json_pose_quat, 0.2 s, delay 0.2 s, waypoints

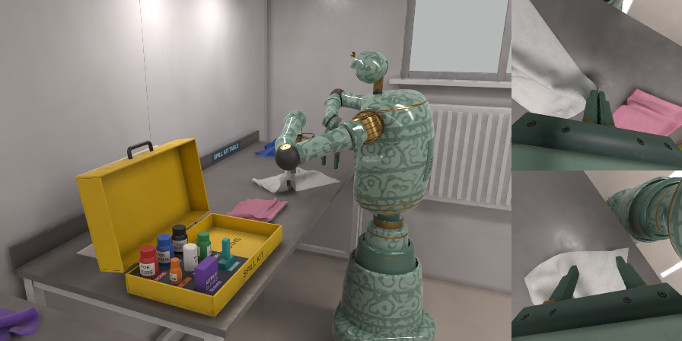R 306 -114 68, 0 0 -100, -90 44 0, 68. L 379 179 114, 0 1 -100, -20 98 1, 2. Base. Camera -252 1864 667, 41 -86 -30, -90 -43 -1
{"right": {"position": [0.306, -0.114, 0.068], "rotation": [0.001, -0.528, 0.849, -0.001], "gripper": 0.068}, "left": {"position": [0.379, 0.179, 0.114], "rotation": [0.001, -0.103, 0.995, 0.003], "gripper": 0.002}, "base": [0.000, 0.000, 0.000]}

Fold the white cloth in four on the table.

{"right": {"position": [0.291, -0.094, 0.035], "rotation": [0.003, -0.475, 0.880, 0.003]}, "left": {"position": [0.375, 0.179, 0.092], "rotation": [0.000, -0.092, 0.996, 0.003], "gripper": 0.001}}
